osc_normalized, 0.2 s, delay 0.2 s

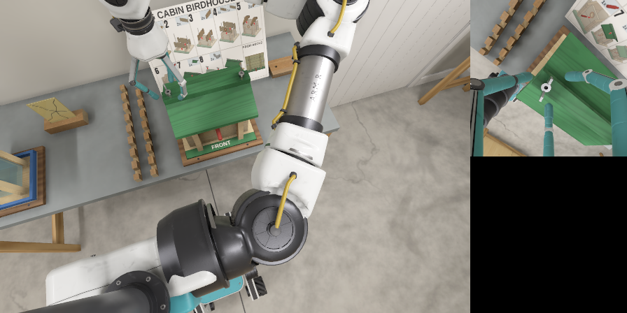R 451 -106 250, 0 1 -100, 14 -99 -1, 60, tips 0 -36 200, 31 18 200, -31 19 200. Base. Camera 4 -156 792, 35 -9 -93, -33 -94 -3

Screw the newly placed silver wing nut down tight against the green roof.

[0.083, -0.057, 0.000, -0.005, -0.002, 0.098, 0.31, 0.000, 0.000, 0.000, 0.000, 0.000, 0.000, 0.000, 0.000, 0.000, 0.000, 0.000, 0.000]
